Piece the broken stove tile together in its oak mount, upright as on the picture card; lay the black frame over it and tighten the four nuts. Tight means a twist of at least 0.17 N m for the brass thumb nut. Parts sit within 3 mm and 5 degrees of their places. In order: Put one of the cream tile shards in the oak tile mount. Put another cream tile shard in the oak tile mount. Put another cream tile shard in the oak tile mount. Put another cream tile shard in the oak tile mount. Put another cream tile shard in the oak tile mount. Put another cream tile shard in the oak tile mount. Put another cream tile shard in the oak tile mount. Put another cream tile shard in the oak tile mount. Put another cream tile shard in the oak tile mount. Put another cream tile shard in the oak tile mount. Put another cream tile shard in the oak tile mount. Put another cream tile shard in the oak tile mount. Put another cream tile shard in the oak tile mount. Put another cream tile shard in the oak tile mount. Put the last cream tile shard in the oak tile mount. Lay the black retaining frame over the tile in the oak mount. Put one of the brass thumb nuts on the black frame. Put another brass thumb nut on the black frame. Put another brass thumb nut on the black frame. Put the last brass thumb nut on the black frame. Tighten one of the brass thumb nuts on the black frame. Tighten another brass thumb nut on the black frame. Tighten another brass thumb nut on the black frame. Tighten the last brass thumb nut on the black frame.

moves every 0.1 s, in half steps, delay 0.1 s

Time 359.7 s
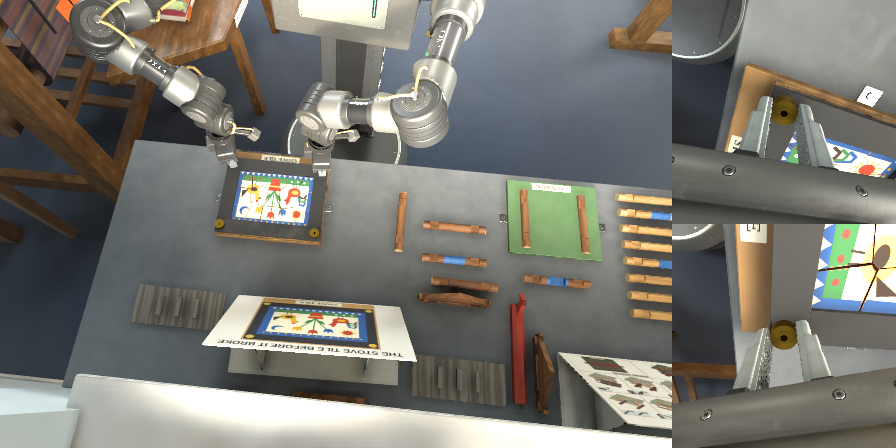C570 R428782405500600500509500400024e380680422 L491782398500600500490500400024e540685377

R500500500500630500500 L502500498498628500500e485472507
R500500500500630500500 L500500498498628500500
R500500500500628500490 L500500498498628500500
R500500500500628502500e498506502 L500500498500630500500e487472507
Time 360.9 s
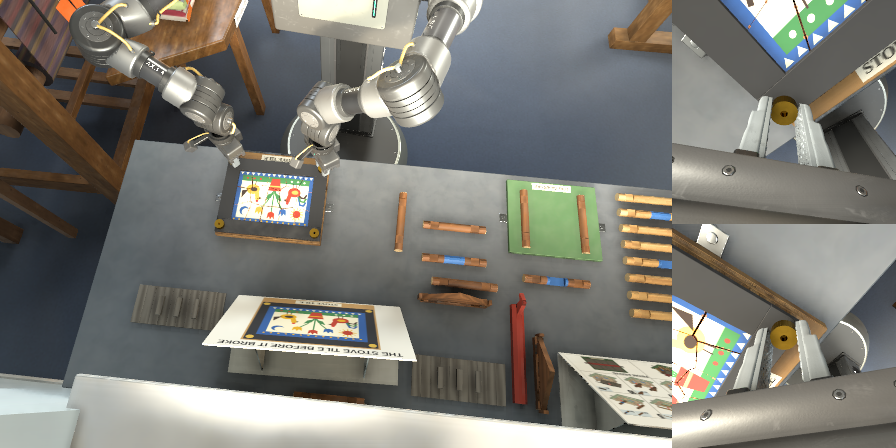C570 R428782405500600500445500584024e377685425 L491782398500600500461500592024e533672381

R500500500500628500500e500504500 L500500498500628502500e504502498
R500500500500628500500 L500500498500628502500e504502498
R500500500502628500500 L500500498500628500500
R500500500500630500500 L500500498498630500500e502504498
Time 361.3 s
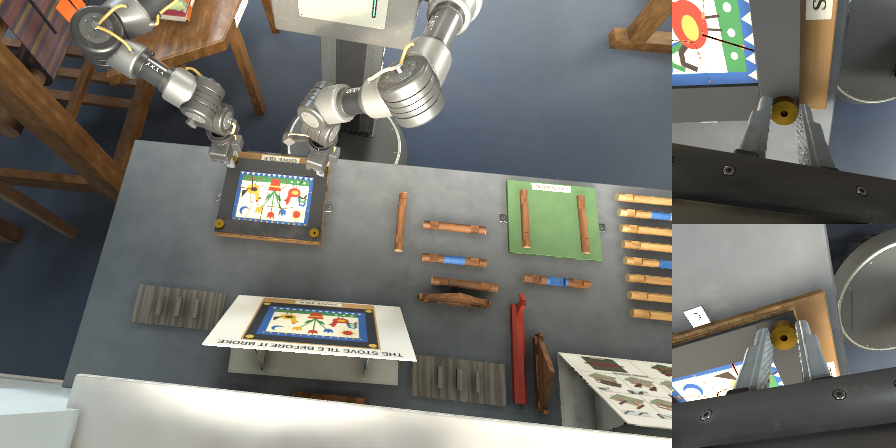C570 R428782405500600500529500596024e377687425 L491782398500600500546500589024e534672380

R500500500500630500500 L500500500498630500500
R500500500500630500500 L500500500500630500500
R500500500500628500500e498504502 L500500500500628500500
R500500500500622500500 L500500500500622500500
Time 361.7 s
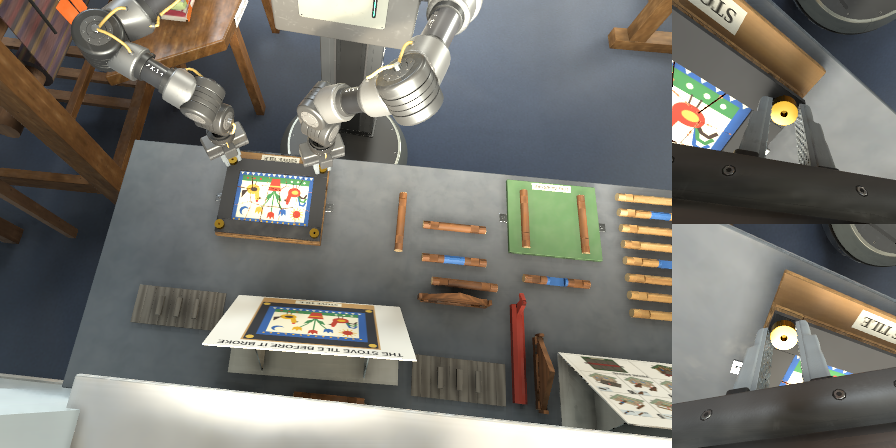C570 R428782405500600500592500538024e377689426 L491782398500600500598500520024e533671381

R500500500500580500500 L500500500500582500500
R500500500500534500500
hold
hold
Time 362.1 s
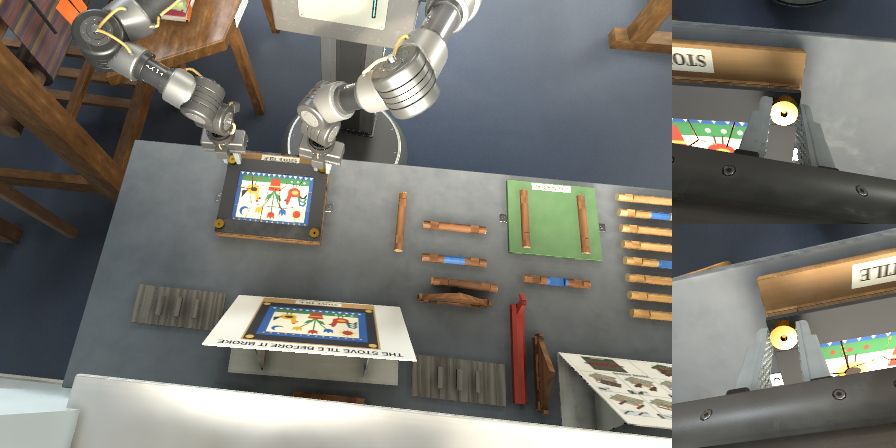C570 R428782405500600500600500492024e376690426 L491782398500600500597500474024e531668383

L500500500500500500500
R500500500500474500514 L500500500500474500515
R500500500500426500509 L500500500500428500509
R500500500500388500500e504492496 L500500500500388500500
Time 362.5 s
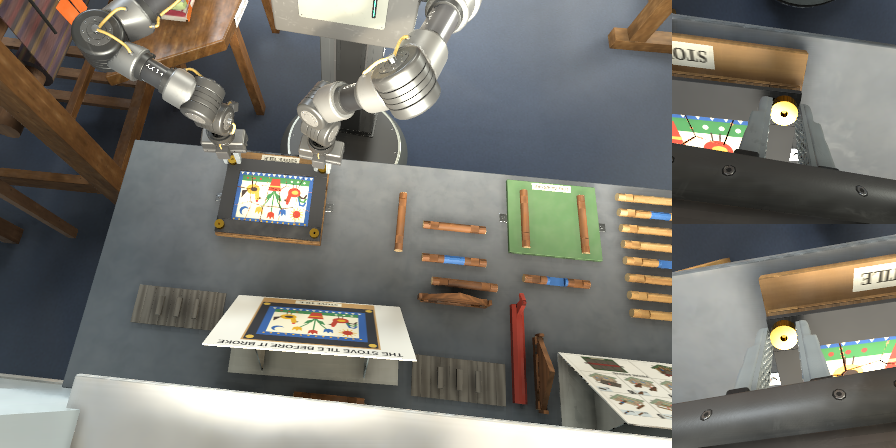C570 R428782405500600500600500504024e376690426 L491782398500600500599500485027e531668382

R500500500500374500500 L500500500500374500500
R502500500500372500500 L500500500500372500500e515522490
R500500500500370500500 L502500500500372500500
R500500500500372500500e505486494 L500500500500372500500
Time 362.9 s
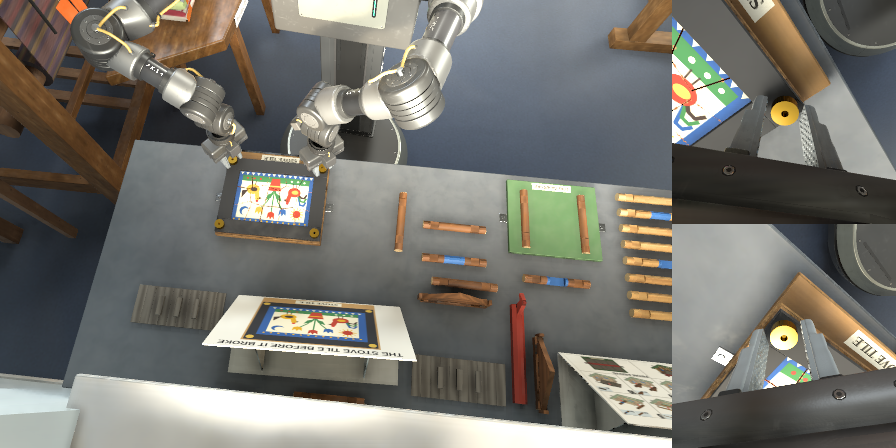C570 R428782405500600500563500578033e377688425 L491782398500600500576500565033e534673380

R500500500500372500500 L500500500500372500500
R502498500500372500500 L500500500500372500500
R502498500500370500500 L500500500500372500500e509520495
R500500500500372500500 L500500502500372500500
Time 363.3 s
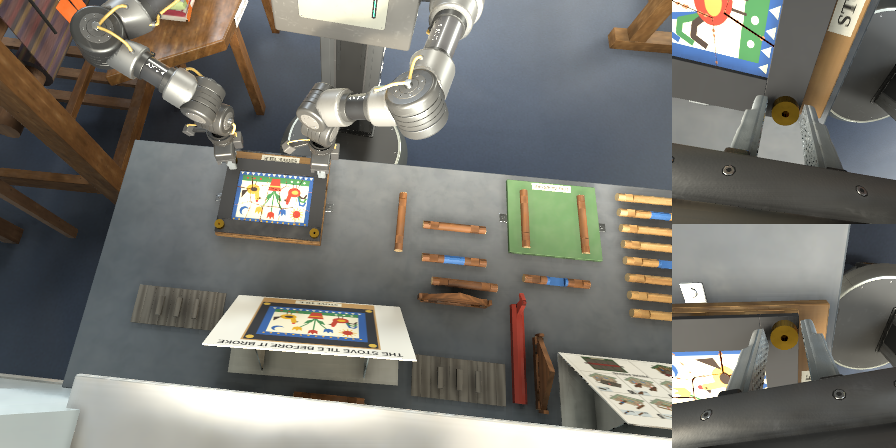C570 R428782405500600500480500598033e377686425 L491782398500600500498500600033e538679378

R500500500500372500500 L500500500500372500500
R500502502500372500500e504488496 L500502500500374500500
R500500500500372500500 L500500500500374500500
R500498500500372500500 L500500500500372500500
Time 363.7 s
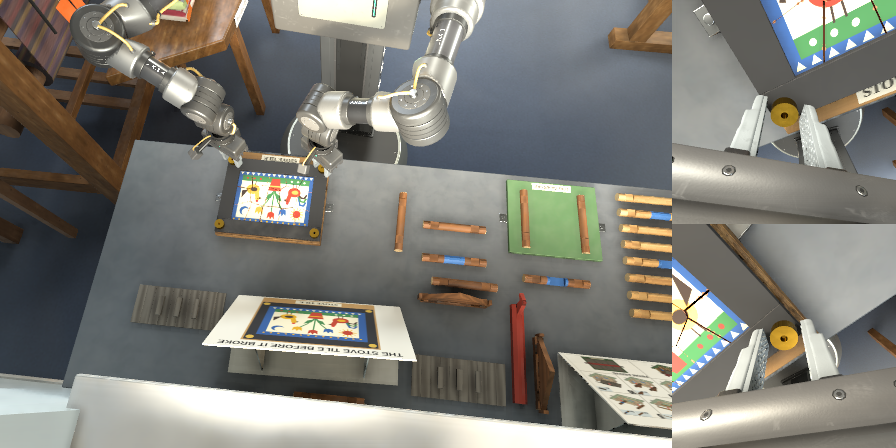C570 R428783405500600500411500546033e378685424 L491783398500600500422499563033e540683377

R500498500500372500500 L500500500500372500500
R500498500500372500500e502490498 L500500500500372500500e500504500
R500500500500370500500 L500500502500372500500e496492502
R500500500500370500500 L500500502500370498500
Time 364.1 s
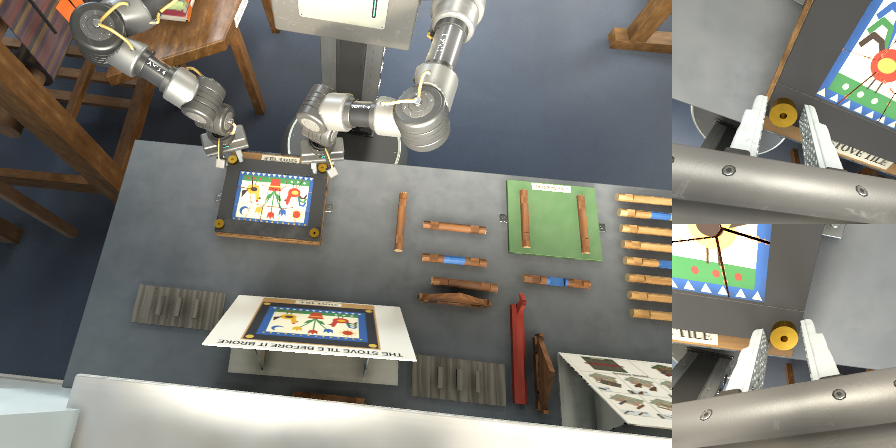C570 R428782405500600500408500461033e379683423 L491782398499600500402499480033e542688376

R500500500500372500500e500498500 L500500502500372500500e498502500
R500500500500372500500e502490498 L500500500500372500500e498500500
R500500502500370500500 L502498500500372500500
R500498500500370500500e504482496 L500498500502370500500e500496498
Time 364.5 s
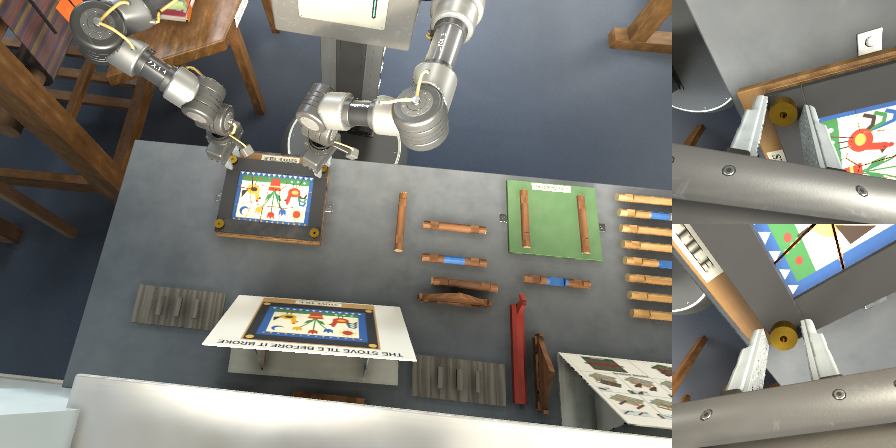C570 R427783405500600500471500404033e379681423 L491782398500600500453500412033e541687377

R502500500502372500500 L502500500502370500500e500492500
R500500500502372500500 L500500500500372500500
R500500500500370500500 L500500500500372500500
R500500500500424500484 L500502500500424500485e500502500
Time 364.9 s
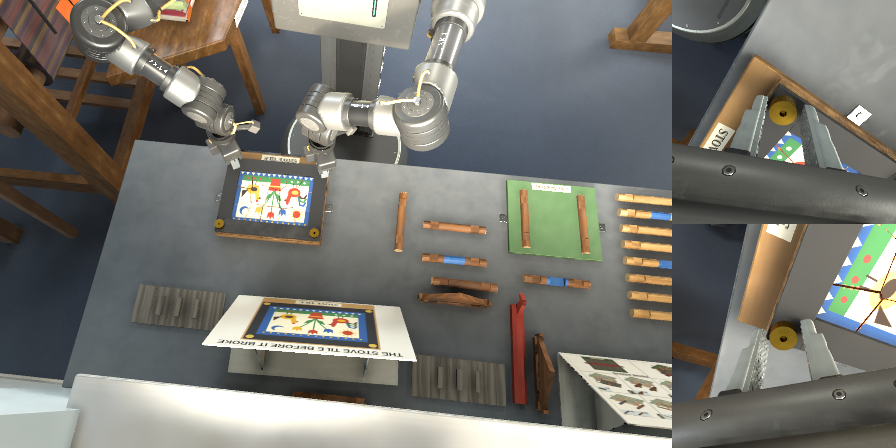C570 R428782405500600500556500417033e381678422 L491782398500600500538500408033e541688377

R500498500500518500500 L500500500500518500500
R500500500500594500500e498506502 L500498502500594500500
R500500500500624500500 L502498500500624500500
R500500500500628500500 L502498500500628500500e492472501
